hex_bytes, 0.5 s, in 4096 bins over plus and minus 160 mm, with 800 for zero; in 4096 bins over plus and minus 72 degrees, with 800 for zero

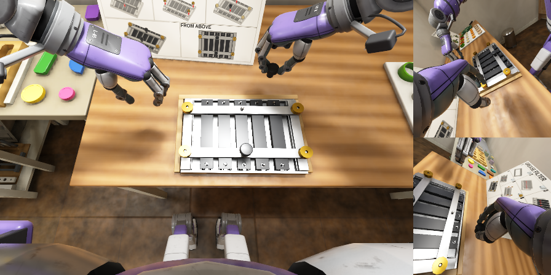R 151 333 298, 0 100 1, -92 0 40, 19, tips 14 31 124, 24 64 125, 6 65 125, -10 43 56. L -122 308 202, 1 100 0, -100 1 -6, 36, tips 15 -21 125, 24 -72 125, 6 -72 126, -10 -40 66. Base. Head 0 69. Camera 435, 0 93 36, 100 0 0

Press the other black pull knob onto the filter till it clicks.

BF69798A17FE7FB622F627FC7DC81980080080080481680980080080073EA9D7F98008008009E2800800800800800800800800800800800800800800800800800
